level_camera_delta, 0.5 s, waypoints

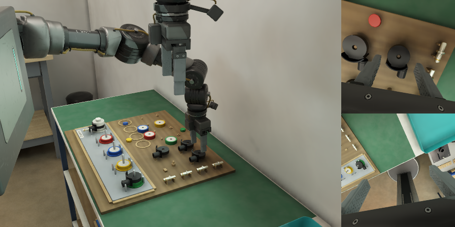R 1 231 673, 0 100 0, 21 0 -98, 110. L 96 643 1114, 6 100 3, 44 0 -90, 62. Base. Camera 1539, -1 42 91, 100 1 0

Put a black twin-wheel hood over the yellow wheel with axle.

R499500500 L503537501499500502500 B500500500
